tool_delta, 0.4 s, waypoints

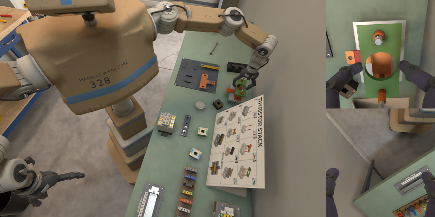R -347 628 66, 0 100 0, 82 0 57, 126, tips 0 -74 146, 0 74 147. L 469 823 650, 0 100 0, 96 0 -28, 54, tips 0 36 146, 0 -35 147. Base. Camera 918, 0 86 52, 100 1 0

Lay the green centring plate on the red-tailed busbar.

R500500500500500500500 L499500532500500500485t500493499i500510499 B500500500
